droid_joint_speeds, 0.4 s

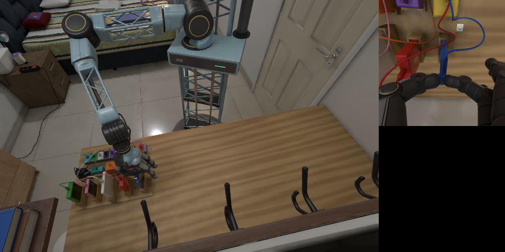R joints 65 86 65 111 79 -52 111, 684 -131 175, 21 12 -97, -48 88 0, 5, tips 0 -15 159, 30 90 178, 0 13 161, -30 89 179. Torso joints 727. Camera 904 253 1016, -54 -21 -81, -31 95 -4

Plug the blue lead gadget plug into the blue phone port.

[0.00, 0.01, -0.02, 0.00, -0.02, 0.01, 0.01, 1.00, 0.000, 0.000, 0.000, 0.000, 0.012, -0.005, 0.000, 0.000, 0.000, 0.000, 0.013, -0.004, 0.000]
